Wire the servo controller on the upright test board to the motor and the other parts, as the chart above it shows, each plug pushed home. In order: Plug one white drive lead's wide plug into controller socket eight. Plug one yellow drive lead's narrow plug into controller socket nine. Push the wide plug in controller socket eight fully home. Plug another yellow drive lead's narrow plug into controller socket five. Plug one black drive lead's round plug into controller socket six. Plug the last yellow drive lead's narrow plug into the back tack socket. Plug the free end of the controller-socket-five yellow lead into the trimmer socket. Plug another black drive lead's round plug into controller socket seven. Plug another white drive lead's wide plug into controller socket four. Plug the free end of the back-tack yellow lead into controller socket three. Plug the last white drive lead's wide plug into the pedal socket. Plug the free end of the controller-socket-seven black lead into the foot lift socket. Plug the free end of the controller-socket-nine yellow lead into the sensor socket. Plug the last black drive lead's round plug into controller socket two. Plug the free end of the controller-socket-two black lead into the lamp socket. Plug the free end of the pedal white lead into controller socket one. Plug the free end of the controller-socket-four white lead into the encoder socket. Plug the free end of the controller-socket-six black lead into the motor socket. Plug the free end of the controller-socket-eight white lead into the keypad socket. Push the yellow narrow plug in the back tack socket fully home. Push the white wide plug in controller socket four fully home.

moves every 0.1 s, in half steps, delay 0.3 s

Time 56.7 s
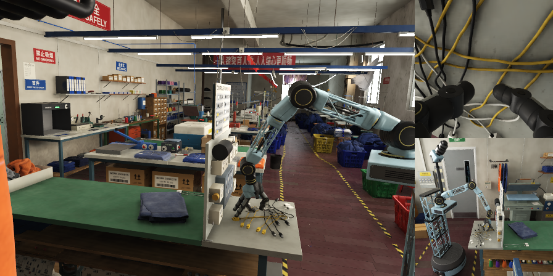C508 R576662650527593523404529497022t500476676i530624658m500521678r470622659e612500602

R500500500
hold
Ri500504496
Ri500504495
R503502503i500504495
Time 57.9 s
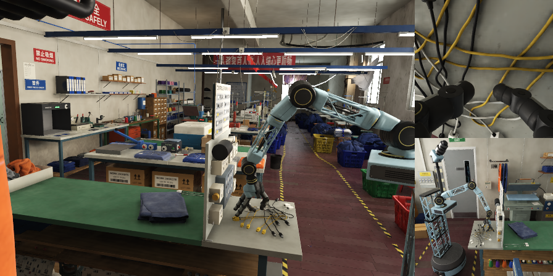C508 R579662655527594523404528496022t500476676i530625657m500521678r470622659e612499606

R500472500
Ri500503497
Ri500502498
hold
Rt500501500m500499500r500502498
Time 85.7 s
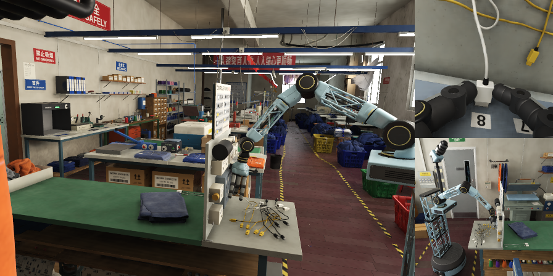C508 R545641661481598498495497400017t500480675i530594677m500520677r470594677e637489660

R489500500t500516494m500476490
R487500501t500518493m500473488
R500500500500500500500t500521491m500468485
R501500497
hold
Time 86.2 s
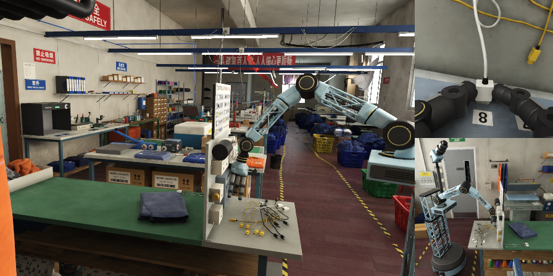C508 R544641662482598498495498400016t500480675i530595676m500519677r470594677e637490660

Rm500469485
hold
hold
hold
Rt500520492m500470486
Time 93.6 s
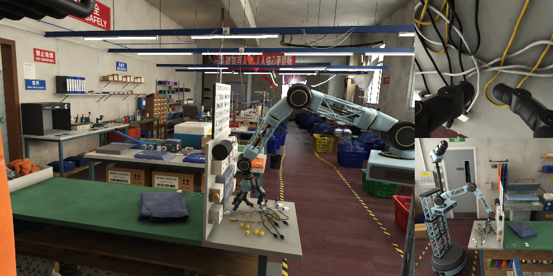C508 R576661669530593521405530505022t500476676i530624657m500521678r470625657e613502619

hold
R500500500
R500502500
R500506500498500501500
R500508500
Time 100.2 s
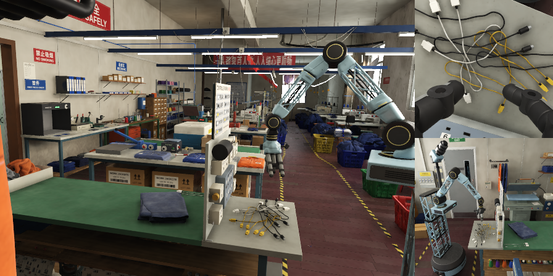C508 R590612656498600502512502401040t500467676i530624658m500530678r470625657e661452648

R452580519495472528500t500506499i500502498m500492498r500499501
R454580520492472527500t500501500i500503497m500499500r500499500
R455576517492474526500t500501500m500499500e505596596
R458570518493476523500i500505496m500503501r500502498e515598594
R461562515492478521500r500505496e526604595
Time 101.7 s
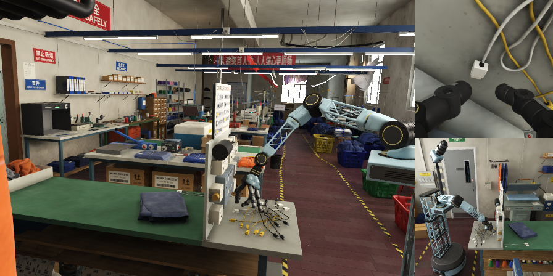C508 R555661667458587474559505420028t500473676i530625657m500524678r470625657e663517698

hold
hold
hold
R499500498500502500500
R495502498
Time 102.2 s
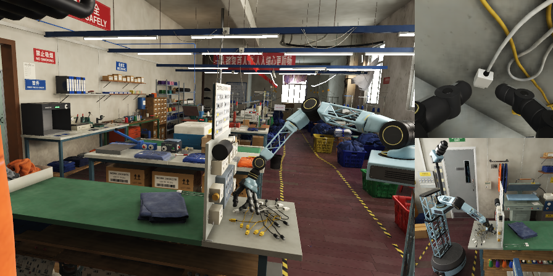C508 R552665668457587474559505420028t500473676i530625657m500524678r470625657e661522698

R492504497498504501500
R495506498
R499510498
R500510500
R500512500
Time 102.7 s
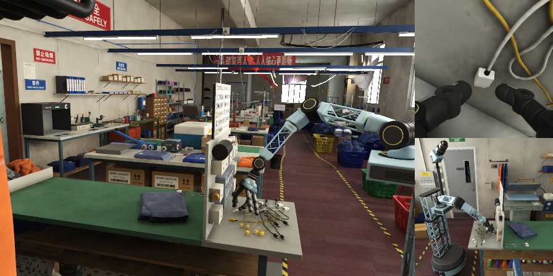C508 R551666667457586475558505418028t500473676i530625657m500524678r470625657e660522697

R500510500
R502508499
R500506500
R500506500
R500504500
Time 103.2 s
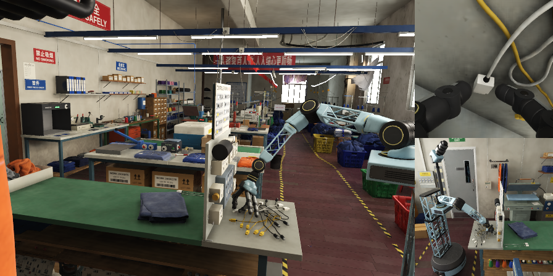C508 R551669667457586475558505418028t500473676i530625657m500524678r470625657e660525697

R500504500
R500506500
hold
R500500500
Rm500501501
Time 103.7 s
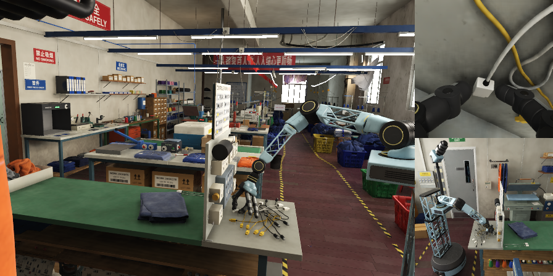C508 R551670667457586475558505418028t500473676i530625657m500524677r470625657e659526697

hold
Rm500501501
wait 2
R500508500
R500512500t500501500m500499500
R501512502t500504500m500496500
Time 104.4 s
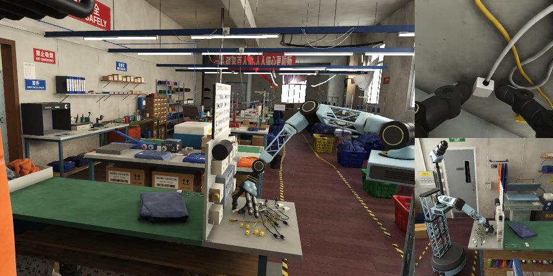C508 R551670667457586475558505418028t500473676i530625657m500524678r470625657e659526697

Rm500497501
R499512503503500501500t500504500
Rt500504500m500497501
R499512503t500504500
Rt500501500
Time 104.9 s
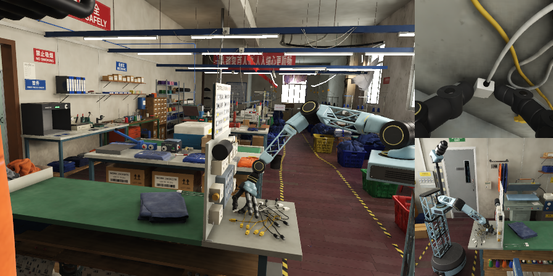C508 R551670667456586474558505418023t500476676i530625657m500522677r470625657e660526698

Rt500503499i500499501m500494499r500499501
Rt500511495i500493506m500482493r500493506
Rt500519492m500470487
Rt500521491i500493506m500470486r500492506
Rr500492506
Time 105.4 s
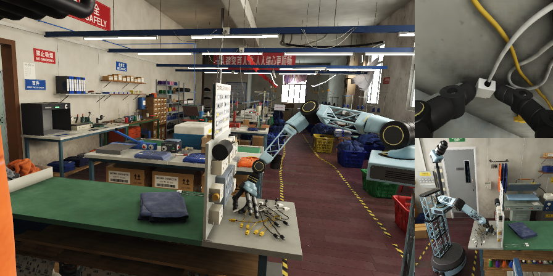C508 R551670667456586474558505418018t500479675i530624658m500520676r470623658e660526698

R501508502m500471487r500492506
R501498502r500492505
R501488502i500493506r500492505
R504474500i500492506r500492505
R510468498i500492506r500492505
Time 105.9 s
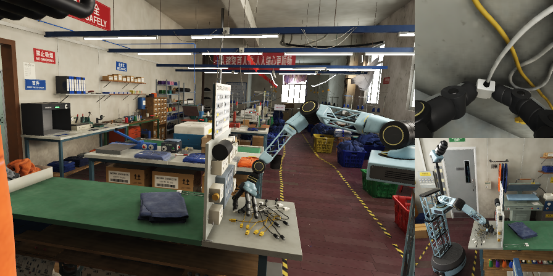C508 R551670667457586474558505418016t500480675i530623659m500519676r470610668e659526697

R520466496t500515494i500492506m500478491r500492505
R528472494t500510497i500492505m500486496r500492504
R520482496t500508498i500492505m500488497r500496502
Rt500508497i500492505
Ri500492505r500498500
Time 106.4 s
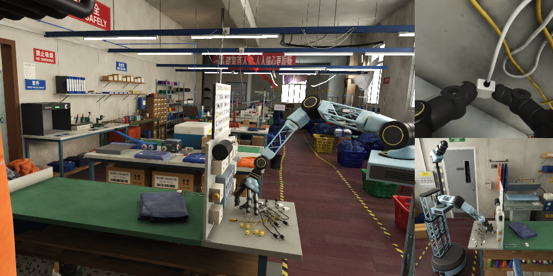C508 R555663667456586475557506418017t500480675i530610669m500520676r470598675e662517697

hold
hold
R502490499
R502480499
R509468496500502500500
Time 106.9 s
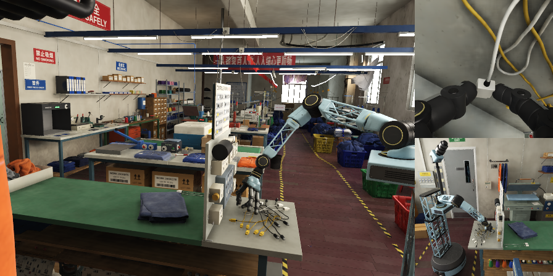C508 R556662666456586475558506418017t500480675i530600675m500520677r470594676e663516697

R518460492498506501500i500501499m500487495
R521450489498518501500
R522446481496530502500
R513442475496540502500t500511496i500498501m500484494
R505444476497546503500t500513495i500497501m500480492
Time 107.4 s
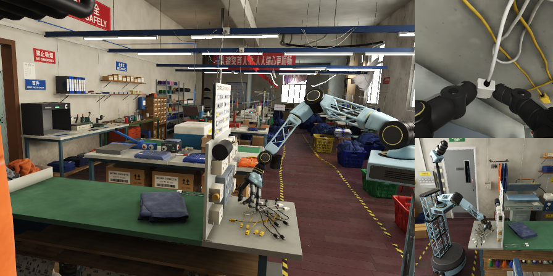C508 R559655665455586476554505416017t500480675i530599675m500520677r470595676e664509696

R497442479497548503500t500515494m500477491e446400386
R490440482497548503500t500517493i500498501m500474489e453414387
R483440486500546504500t500520491i500498501m500470486e455424382
R474456490501536502500t500521491e457448397
R466480497501522502500t500522491m500469486e462480429
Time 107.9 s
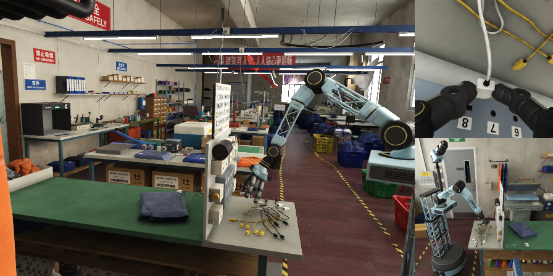C508 R561639660446584493518503402017t500480675i530597675m500519677r470595676e654482674

R469510505i500499500
R476534506t500519492i500498500m500472488r500499501
R482540504t500516494m500477490
R486538502t500513495i500499501m500481492r500498501
R490528502t500511496m500484494
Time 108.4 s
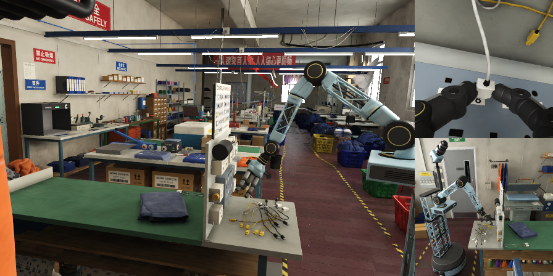C508 R554634659444582505495502400016t500480675i530595676m500519677r470595676e645472655

R495518502t500509497m500486495
R496506502r500501500
Ri500501499
Rm500486495
hold
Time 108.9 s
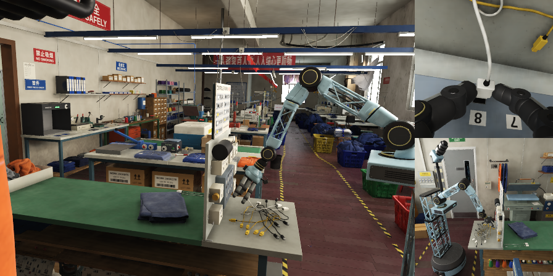C508 R550642660444582505495503400017t500480676i530593677m500520677r470593677e640480656

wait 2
R497500499499502498500
R493498499
R489496500499502498500
R489496500500504496500
R489498500500504496500
R487498499t500511496m500485494r500501499
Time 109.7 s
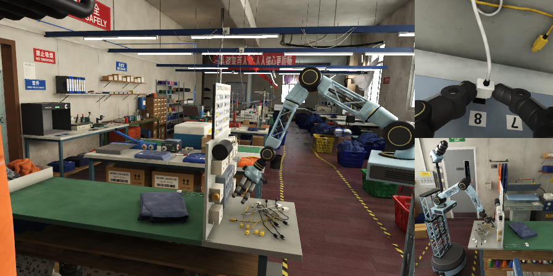C508 R550642660444583505494502400017t500479676i530594676m500520677r470594677e639480655

R490498502499502498500t500510496m500486495
R493498503
R492498501
R492500501
R493500503
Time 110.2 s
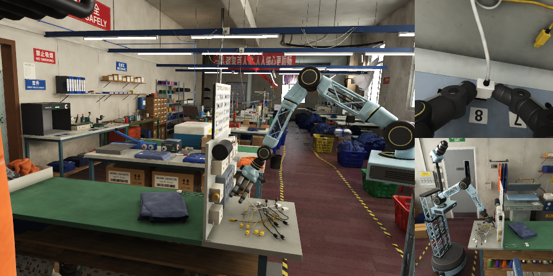C508 R547641660447584506492502400017t500480676i530594676m500520677r470595676e637480651

R494500501
R494500501t500511496m500484494
R492500501t500513495m500481493
R490500502t500515494m500478491
R488500503t500517493m500475489
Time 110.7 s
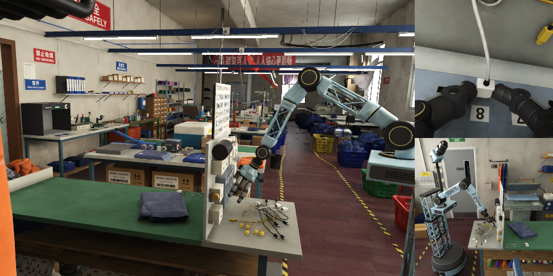C508 R545641660447585506492502400017t500480675i530594676m500520677r470595676e636481651

R486500502t500519492m500472487
Rt500521491m500469485
R500500500500500500500
hold
hold
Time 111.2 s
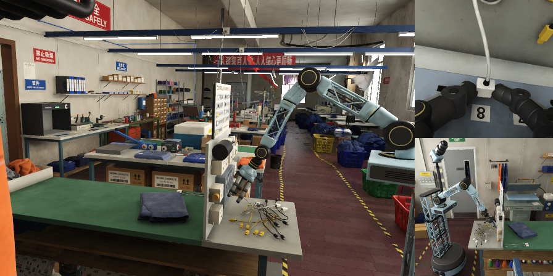C508 R544641661447585506492502400016t500480675i530594676m500519677r470595676e636481651

hold
hold
hold
hold
hold
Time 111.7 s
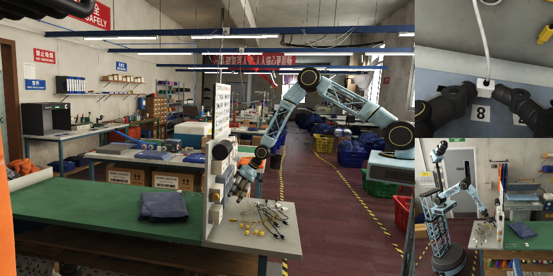C508 R544641661447585506492502400016t500480675i530594676m500519677r470595676e636481651

R497500499501496502500
R497500499500494504500
R496500502500492504500
R495500502500490504500
R492500501500492504500
R489498500
R487498501
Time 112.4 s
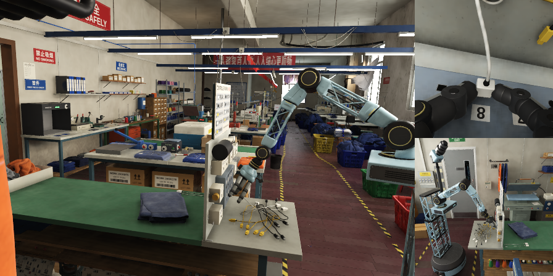C508 R544641661445583504497502400016t500480675i530594676m500519677r470595676e639482656

R485500500
R499500498
hold
hold
hold
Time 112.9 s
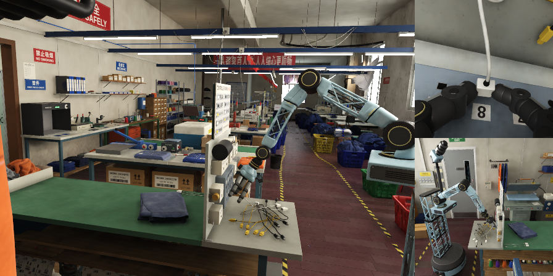C508 R544641661444583503498502400016t500480675i530594676m500519677r470595676e640483658

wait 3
Rt500514495m500479492
Rt500503499m500495499
Rt500499500m500501500
hold
Rt500499500
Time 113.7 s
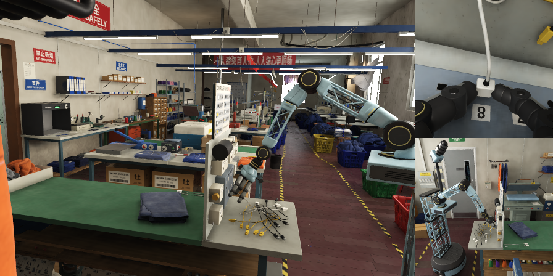C508 R544641661444583503498502400016t500480675i530594676m500519677r470595676e640483658

Rm500500499
Rt500497500m500503500
Rt500496500m500504500
Rt500496499
Rt500496499m500501500
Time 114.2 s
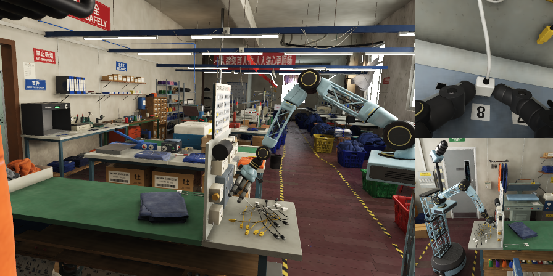C508 R544641661444583503498502400020t500478676i530594676m500521677r470595676e640483658

R502500499500502496500m500499500
R509500496498508481500t500497500
R516500493494514467500t500498501i500511494m500500501r500511494
R516506493494518461500i500517491m500501501r500517491
R514514496496518465500t500500501i500528482m500500501r500527482
